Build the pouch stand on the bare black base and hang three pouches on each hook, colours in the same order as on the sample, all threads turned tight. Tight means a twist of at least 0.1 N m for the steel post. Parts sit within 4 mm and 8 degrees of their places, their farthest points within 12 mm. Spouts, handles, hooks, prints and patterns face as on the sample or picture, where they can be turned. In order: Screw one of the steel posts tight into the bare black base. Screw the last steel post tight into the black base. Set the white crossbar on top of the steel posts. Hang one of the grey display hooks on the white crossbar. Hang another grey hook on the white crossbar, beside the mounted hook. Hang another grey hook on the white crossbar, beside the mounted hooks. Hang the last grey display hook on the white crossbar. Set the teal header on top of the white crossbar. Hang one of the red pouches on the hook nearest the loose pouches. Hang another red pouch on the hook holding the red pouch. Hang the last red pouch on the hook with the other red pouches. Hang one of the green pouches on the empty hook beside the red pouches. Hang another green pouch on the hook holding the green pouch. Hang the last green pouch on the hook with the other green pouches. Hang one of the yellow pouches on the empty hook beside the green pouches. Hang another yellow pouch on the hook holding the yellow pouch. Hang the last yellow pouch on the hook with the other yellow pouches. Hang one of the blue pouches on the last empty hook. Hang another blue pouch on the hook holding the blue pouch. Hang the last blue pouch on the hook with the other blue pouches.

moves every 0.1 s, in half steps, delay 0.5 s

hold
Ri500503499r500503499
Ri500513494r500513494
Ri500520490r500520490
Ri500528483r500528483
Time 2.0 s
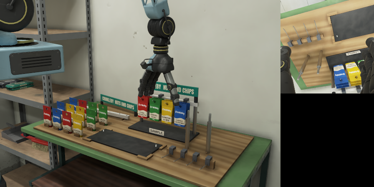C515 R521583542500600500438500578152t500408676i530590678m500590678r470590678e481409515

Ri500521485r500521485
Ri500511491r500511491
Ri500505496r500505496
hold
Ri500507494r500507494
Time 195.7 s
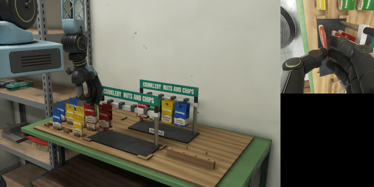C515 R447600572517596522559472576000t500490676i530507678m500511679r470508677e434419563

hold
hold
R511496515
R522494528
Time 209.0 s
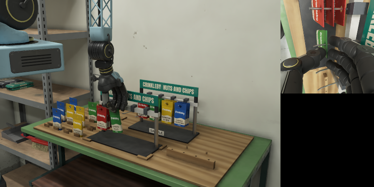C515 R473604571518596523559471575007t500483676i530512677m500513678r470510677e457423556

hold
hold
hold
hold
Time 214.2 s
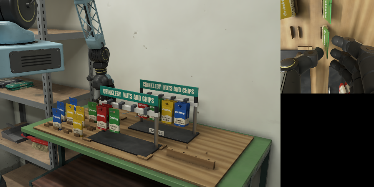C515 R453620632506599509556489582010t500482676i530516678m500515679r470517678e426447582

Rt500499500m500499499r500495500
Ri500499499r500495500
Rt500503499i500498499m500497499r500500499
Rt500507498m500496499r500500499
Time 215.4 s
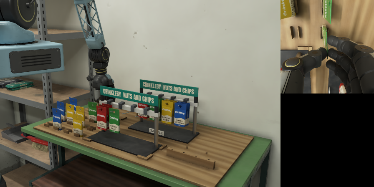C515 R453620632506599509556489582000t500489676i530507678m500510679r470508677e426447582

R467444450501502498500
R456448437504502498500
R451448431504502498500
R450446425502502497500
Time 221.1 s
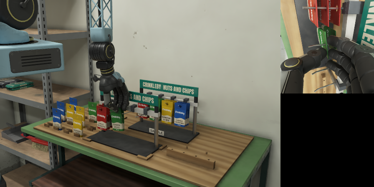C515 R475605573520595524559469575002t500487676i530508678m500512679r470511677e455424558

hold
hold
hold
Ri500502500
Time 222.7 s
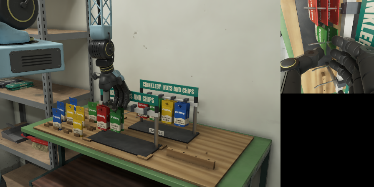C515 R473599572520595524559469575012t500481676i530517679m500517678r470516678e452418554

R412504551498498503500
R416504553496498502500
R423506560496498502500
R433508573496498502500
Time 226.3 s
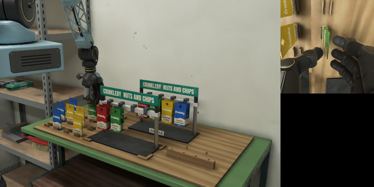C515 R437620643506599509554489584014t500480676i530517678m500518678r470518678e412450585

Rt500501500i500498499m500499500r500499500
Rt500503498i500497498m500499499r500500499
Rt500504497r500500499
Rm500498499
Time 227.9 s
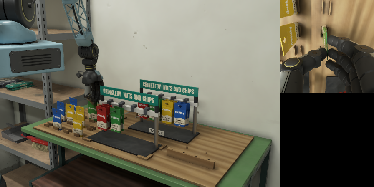C515 R437613642506599509554489584000t500489675i530507678m500510678r470507677e411443582

R485416442502502497500
R491426430502502497500
R504444415502502497500
R520464403502504497500
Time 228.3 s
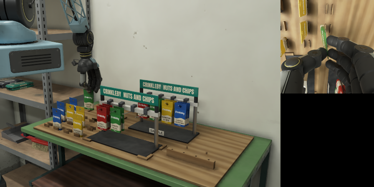C515 R432594635507599512555486583000t500489675i530506677m500510678r470507677e406424571

R528484399
R530496399501502498500
R533500398502502497500
R534500397502502497500
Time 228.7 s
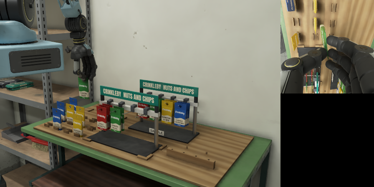C515 R429577621509598515555483582000t500489675i530506677m500510678r470507677e402407557

R534502397501502498500
R535506400503502500500
R541518404504504498500m500495498
R547534413
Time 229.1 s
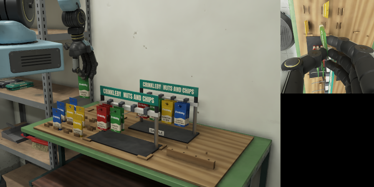C515 R435574599512598517556480580000t500489675i530506677m500510678r470507677e409399548

R551554428501502498500
R555570446502502497500
R555580461502502497500e585580553
R554586469504502498500e585590553
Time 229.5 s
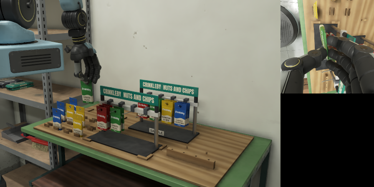C515 R443575577514597519557476578000t500489675i530506677m500510678r470507677e422396542

R546578476504502498500e579586544
R541566480504502498500e566574532
R526542487e540548519
R509516494e514520508
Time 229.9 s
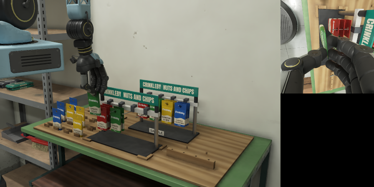C515 R454587563516596521558474577000t500489675i530506677m500510678r470507677e442408550

Re500502503
hold
hold
R509498511
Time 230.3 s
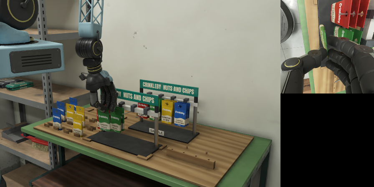C515 R464603559517596523559471576000t500489675i530506677m500510678r470507677e456423557

R517496527
R521496532
R520498527
R517500522
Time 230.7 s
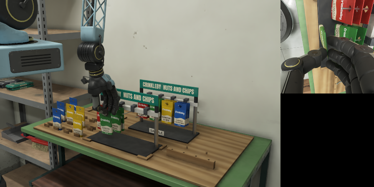C515 R464604558518596523559471575000t500489675i530506677m500510678r470507677e456424557

R513502519
R513502519
R513502519
R511500513
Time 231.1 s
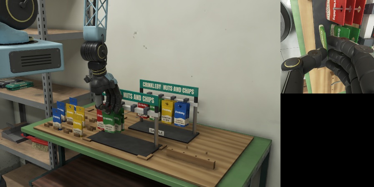C515 R468604564518596523559471575000t500489675i530506677m500510678r470507677e456422556

hold
hold
hold
R500500503
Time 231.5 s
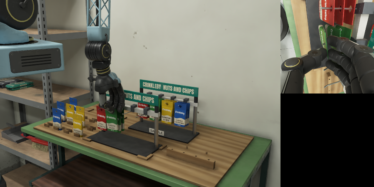C515 R471604568518596523559471575000t500489675i530506677m500510678r470507677e457423556

R502500504t500502499m500496499
R502498504t500501500i500499500m500499500
Rt500499500i500501500m500501500
R500498500r500501500
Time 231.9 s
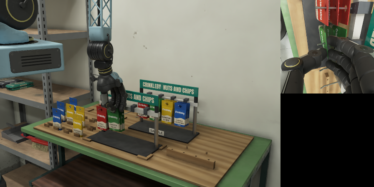C515 R472604569518596523559471575000t500489675i530506677m500510678r470507677e457423556

Rt500499500i500502500r500502500
R500494497t500499500i500502500m500501500
R500490497t500498500i500502500m500502500r500503500
Rr500502500
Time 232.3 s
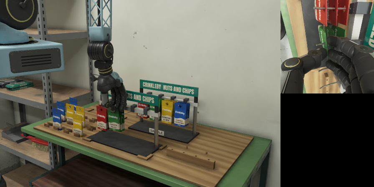C515 R472604570518596523559471575000t500488676i530506677m500511679r470507677e457422556

Ri500504500m500501500r500503500
R500500500r500502501
Rr500502501
hold
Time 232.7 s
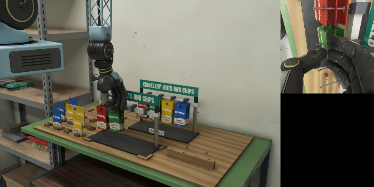C515 R472603570518596523559471575002t500487676i530508677m500512678r470509677e456421555

Ri500501501
hold
hold
hold
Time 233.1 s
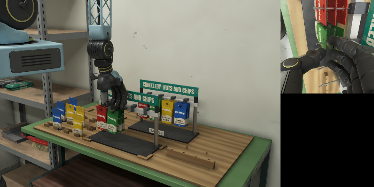C515 R472602570518596523559471575005t500485676i530512677m500513678r470512678e456421555

Rt500499500
hold
R498490496
R490470486
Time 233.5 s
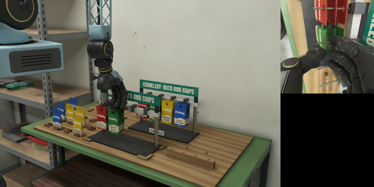C515 R472602570518596523559471575005t500485676i530513678m500513678r470512678e456421555

R472462485t500497500i500503500m500503500r500504500
R441472490497500500500t500494500i500506500m500506500r500507500
R419490506496498502500t500494500
R411502525496498502500
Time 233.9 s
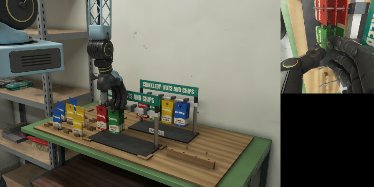C515 R472602569518596523559471575005t500485676i530513678m500513678r470512678e456420554

R413508536495498504500
R415514543495496504500
R418520550495496504500
R423526556495496504500
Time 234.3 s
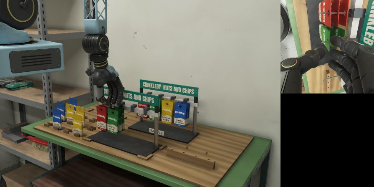C515 R463596567517596523559472576012t500481676i530517678m500517678r470517678e446414554

R427530558495498504500
R433532560496498502500
R444538551496498502500
R463544535
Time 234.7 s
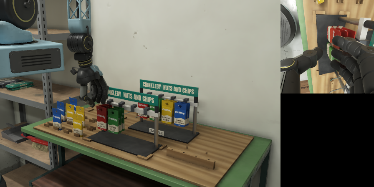C515 R442599577514597519557476578018t500478676i530519678m500519678r470519678e429417562

R480540518499498502500
R494520505
hold
hold
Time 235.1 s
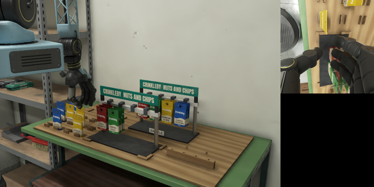C515 R428606589512598516557480580018t500478676i530519678m500519678r470519678e414424570

R501500498
R502504501499498502500
R504510505493496507500
R507518507490496507500
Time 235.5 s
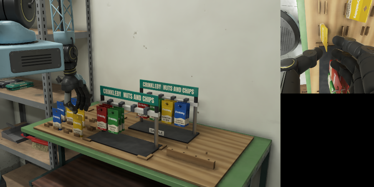C515 R425612592511598515556481581018t500478676i530519678m500519678r470519678e412429574

R508524506491496506500
R503528502495498504500
R500528500
R500524497
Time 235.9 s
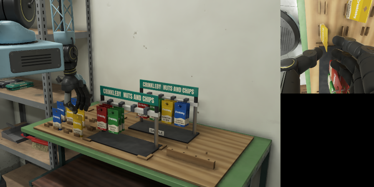C515 R425612592510598514555482581018t500478676i530519678m500519678r470519678e415429574

hold
hold
hold
R500500500t500503500i500496500m500496500r500497500
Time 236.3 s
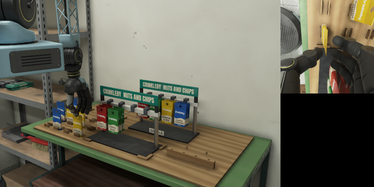C515 R426618593506599509554489583018t500478676i530519678m500519678r470519678e418435577

Rt500505500i500494500m500494500r500495500
Ri500494500m500494500r500495500
Rt500505500i500494500m500494500r500495500
Rt500505500i500494500m500494500r500495500
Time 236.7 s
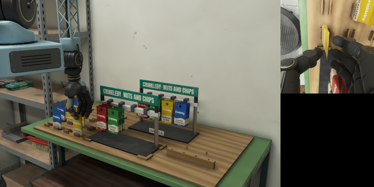C515 R426620593506599509554489583018t500478676i530519678m500519678r470519678e419436578

Rt500505500i500494499m500494499r500495500
Rt500505500r500495500
Rt500501500i500499500m500499500r500499500
Rt500502499i500498499m500498499r500499499
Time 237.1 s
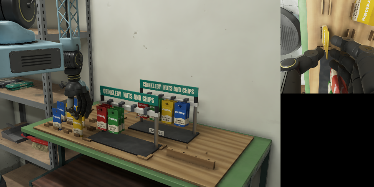C515 R426620593506599509554489583008t500482676i530514679m500514679r470515678e419436578

Rt500504498i500497499m500496499r500499499
Rm500496498
Rt500505498i500497499m500496498r500498499
hold
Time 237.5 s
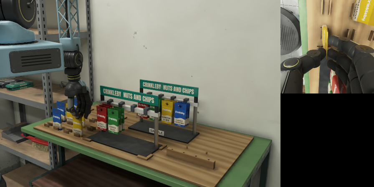C515 R426620593506599509554489583000t500487676i530509678m500509679r470509678e419436578

Rm500496499r500499500
hold
R501488498
R501464498
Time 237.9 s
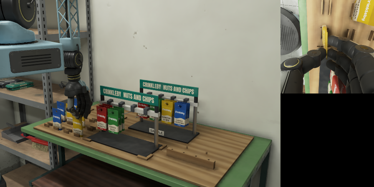C515 R426620593506599509554489583000t500487676i530508678m500509678r470508677e419436578

R507450483
R518454454501502498500
R533464430505502496500
R545472419506504495500
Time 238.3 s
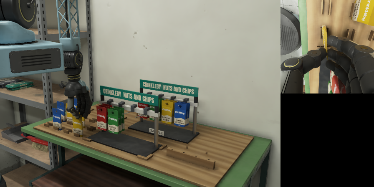C515 R426619593506599509554489583000t500488676i530507678m500509679r470507677e419436577

R554476418505504496500
R565480423505504496500m500494498
R578484432506504495500
R585490440506504495500
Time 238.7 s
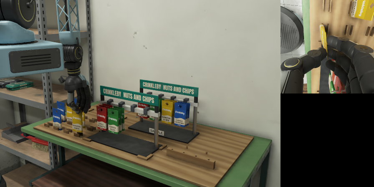C515 R429611586507599510555488583000t500488675i530506678m500509679r470507677e422426571

R586492446505504496500
R589494448505504496500
R590494449506504495500
R590494449506504495500
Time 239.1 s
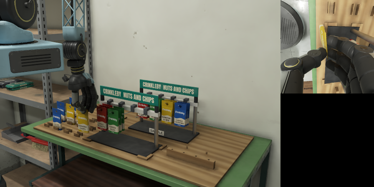C515 R441605570511598515556482580000t500488676i530506678m500509679r470507677e438422564

R582494453505504496500
R571494459505502496500
R550496472504502498500i500500501
R524498487501502498500
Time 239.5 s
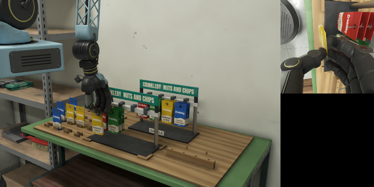C515 R460604558515597519558476578000t500488676i530506678m500509679r470507677e457422555

hold
Ri500498499
hold
R505500506
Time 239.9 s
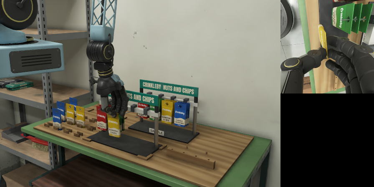C515 R478603548518596523559471575000t500488676i530506678m500509679r470507677e471422545

R514500522
R520500534
R520500531
R517502524
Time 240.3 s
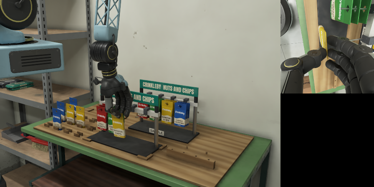C515 R479602548518596523559471575000t500488676i530506678m500509679r470507677e471422545

R515504520
R513506519
R513508519
R513508519
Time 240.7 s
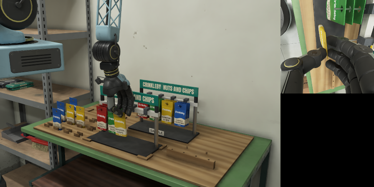C515 R482603553518596522559471575000t500488676i530506678m500509679r470507677e470421545

R513508519
R510508514
R505504506
hold
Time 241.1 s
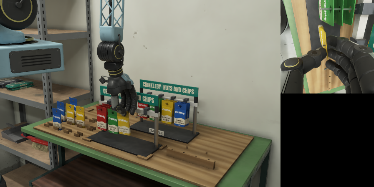C515 R485604558518596522559471575000t500488676i530506678m500509679r470507677e470423546

hold
hold
Rt500502499i500499500m500496499
R500498500t500501500i500499500m500499500
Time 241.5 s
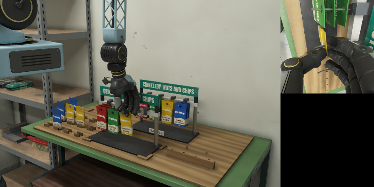C515 R487606561518596522559471575000t500488676i530506678m500509679r470507677e471424547

Rt500499500i500501500m500501500r500501500
R500498500
R500498500t500499500i500502500m500501500r500502500
Rt500499500i500502500m500501500r500502500
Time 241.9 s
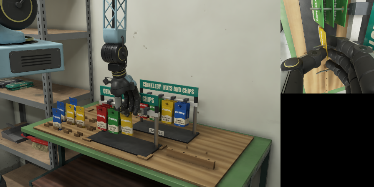C515 R488605561518596523559471575000t500488676i530506678m500509679r470507677e471424547

Rt500495500i500505500m500505500r500505500
Rt500493500i500510500m500508499r500508501
Rm500506499
Rt500497500
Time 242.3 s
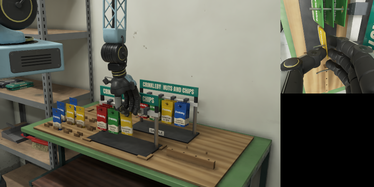C515 R488605561518596523559471575001t500486676i530507678m500510679r470508677e471424547

Rr500502500
hold
Rr500501500
hold
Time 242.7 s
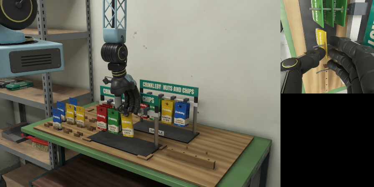C515 R488605561518596523559471575011t500482676i530513678m500516679r470514678e471424547

R498492496
R493470490
R479456488t500498500i500502500m500502500r500502500
R448462497500498500500
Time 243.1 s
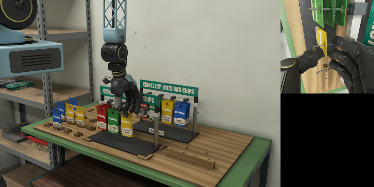C515 R488605561518596523559471575015t500480676i530517678m500518678r470517678e471424547

R423478519499498502500r500502500
R410490544496498502500
R408496557
R408498560498498503500
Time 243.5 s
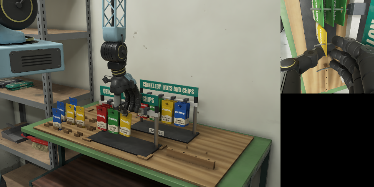C515 R486601560518596523559471575015t500480676i530517678m500518678r470517678e468418544

R409498558498498503500
R411498559497498500500
R410500561497498500500
R410500564498498503500
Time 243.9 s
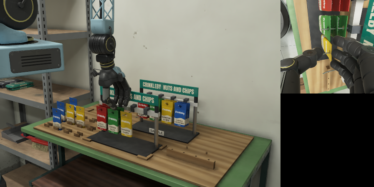C515 R470597566517596522558472576018t500478676i530519678m500519678r470519678e452415552

R415502567498498503500
R425508574498498503500
R434516583496498502500
R449524592497496500500
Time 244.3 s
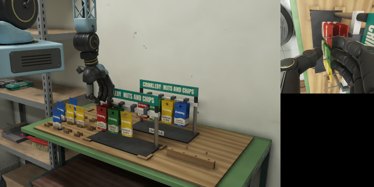C515 R450596578516597520558474578018t500478676i530519678m500519678r470519678e431414560

R462528595499496502500
R470532597499498502500
R478536590499498502500
R482546566
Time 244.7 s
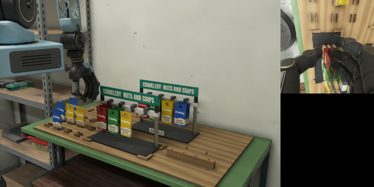C515 R431598596513598518557478579018t500478676i530519678m500519678r470519678e412417566

R492544539
R500526514502500501500
hold
hold
